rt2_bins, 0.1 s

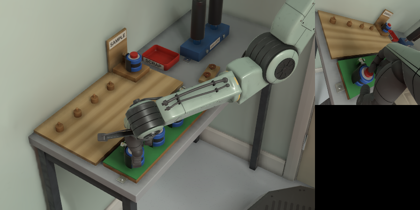R 541 298 76, 0 0 -100, 38 -93 0, 21, tips 22 28 129, 22 84 131, 8 53 88, -13 48 79. Base. Camera 195 1219 1071, 23 -73 -64, -96 -29 0

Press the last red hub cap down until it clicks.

0 127 127 124 128 128 128 209 128 128 128 128 128 128 128 128 128 128 128 128 128 128 128
